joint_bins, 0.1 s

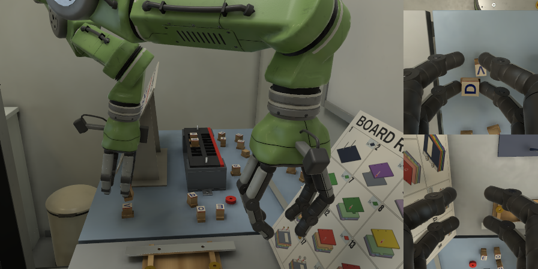R joints 33 35 31 23 145 108 -68, 556 -514 168, 0 -1 -100, -100 0 0, 28, tips 18 -22 146, 18 22 146, -18 22 146, -18 -22 146. L joints -60 24 26 33 41 -107 2, 306 -255 86, -15 0 -99, 3 100 0, 14, tips 18 15 147, 18 -15 146, -18 -17 147, -18 17 147. Torso joints 830. Base. Camera 405 -883 434, 11 93 -36, 99 -11 2

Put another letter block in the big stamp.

128 127 129 128 128 128 128 57 128 128 128 128 128 128 128 128 128 128 128 128 133 134 125 126 122 130 123 29 128 128 128 128 128 128 128 128 128 128 128 128 128 128 128 128
